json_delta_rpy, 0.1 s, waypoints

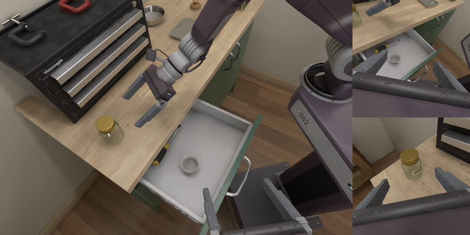R 614 -294 1023, 81 19 -56, 23 -97 0, 110. L 414 27 1114, -9 -78 -62, -100 9 3, 110. Camera 523 79 1517, -6 -53 -85, -97 21 -6

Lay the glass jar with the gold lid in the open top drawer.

{"right": {"position": {"x": 8.3, "y": 1.8, "z": -9.2}, "rotation": {"roll": -0.4, "pitch": -0.3, "yaw": 0.0}}, "left": {"position": {"x": -0.5, "y": 0.6, "z": 0.5}, "rotation": {"roll": -0.1, "pitch": -0.1, "yaw": 0.0}}}
